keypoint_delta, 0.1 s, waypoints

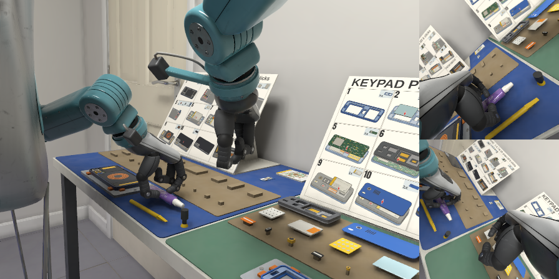R 41 140 495, -2 100 0, 43 1 90, 7, tips 17 31 106, 18 63 108, 6 43 74. L -84 240 625, 1 100 0, -72 1 -69, 8, tips 18 -30 107, 18 -62 108, 6 -44 65. Base. Camera 252, 1 19 98, 100 -4 0

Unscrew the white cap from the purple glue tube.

R496493531474497513480499498t500500500i500500500m500500500 L483472549544492461533492449t501484492i503517491m500500499 B500500500
